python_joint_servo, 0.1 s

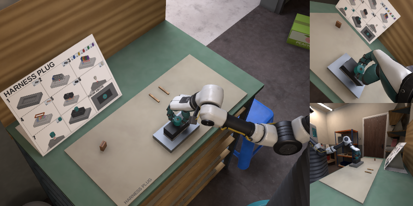R joints 30 -4 88 -19 -83 22, 580 -242 101, 1 0 -100, 91 -41 1, 20, tips 16 29 124, 25 64 125, 5 64 125, -10 42 56, -22 42 51. Torso joints 398. Base. Camera 607 535 1247, 5 -59 -80, -100 -9 1
arm.servo_j([0.524, -0.075, 1.544, -0.323, -1.447, 0.379])
arm.gripper.move(0.020)
arm.move_thumb(0.016, 0.029, 0.124)
arm.move_index(0.025, 0.064, 0.125)
arm.move_middle(0.005, 0.064, 0.125)
arm.move_ring(-0.010, 0.042, 0.056)
arm.move_little(-0.022, 0.042, 0.051)
torso.move(0.398)
base.move(0.000, 0.000, 0.000)

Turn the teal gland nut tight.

arm.servo_j([0.545, -0.111, 1.475, -0.461, -1.470, 0.553])
arm.gripper.move(0.005)
arm.move_thumb(0.020, 0.064, 0.108)
arm.move_index(0.021, 0.043, 0.117)
arm.move_middle(0.006, 0.045, 0.116)
arm.move_ring(-0.011, 0.042, 0.056)
arm.move_little(-0.021, 0.042, 0.052)
